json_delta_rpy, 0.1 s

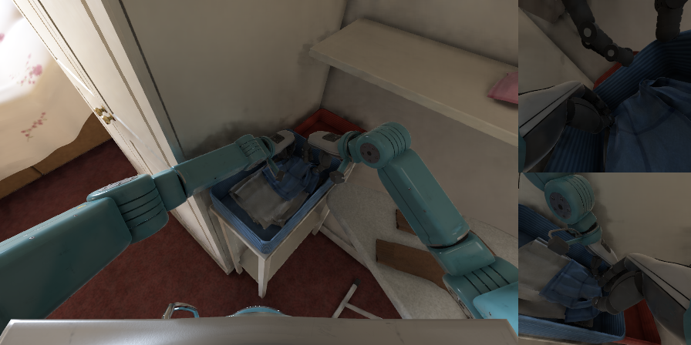R 499 -143 936, 8 8 -99, 86 49 11, 22, tips 15 28 124, 21 65 125, 4 65 125. L 598 -92 857, 25 -25 -94, -76 55 -35, 0, tips 19 -45 123, 20 -58 124, 5 -47 124. Base. Head 0 54. Camera 117 0 1427, 58 0 -81, 0 -100 0

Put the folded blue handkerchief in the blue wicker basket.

{"right": {"position": {"x": 0.9, "y": 0.0, "z": -2.0}, "rotation": {"roll": 0.0, "pitch": 0.0, "yaw": 1.0}, "grip": 0.45, "thumb": {"thumb_x": 0.0, "thumb_y": -4.4, "thumb_z": 0.0}, "index": {"index_x": 0.0, "index_y": 3.4, "index_z": 0.0}, "middle": {"middle_x": 0.0, "middle_y": 4.5, "middle_z": 0.0}}}
